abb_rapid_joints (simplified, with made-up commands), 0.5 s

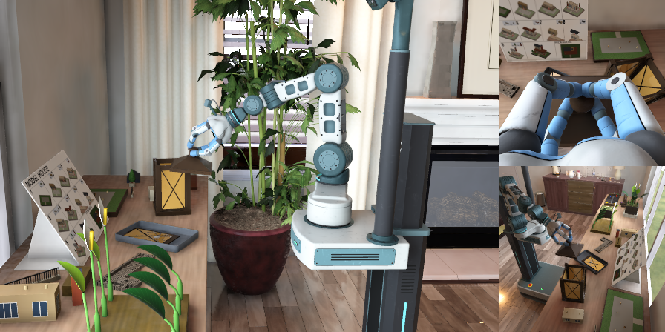R joints 104 -76 -3 122 -21 8 122, 497 -278 289, 82 -3 -57, -43 -70 -58, 18, tips 0 -10 151, 10 0 152, 0 27 158, -26 0 158. Torso joints 573. Base. Camera 422 1533 673, -7 -97 -24, -100 6 3
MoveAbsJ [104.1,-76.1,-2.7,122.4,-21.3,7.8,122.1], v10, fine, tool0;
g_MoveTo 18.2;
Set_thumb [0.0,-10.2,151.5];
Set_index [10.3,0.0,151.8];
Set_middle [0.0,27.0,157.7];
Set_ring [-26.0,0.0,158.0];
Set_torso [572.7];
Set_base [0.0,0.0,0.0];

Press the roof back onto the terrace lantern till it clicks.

MoveAbsJ [103.3,-61.3,16.2,93.1,-39.2,20.4,120.6], v300, fine, tool0;
g_MoveTo 3.3;
Set_thumb [0.0,3.8,142.5];
Set_index [-16.7,2.0,130.8];
Set_middle [-2.0,-21.1,121.7];
Set_ring [22.0,2.0,121.0];
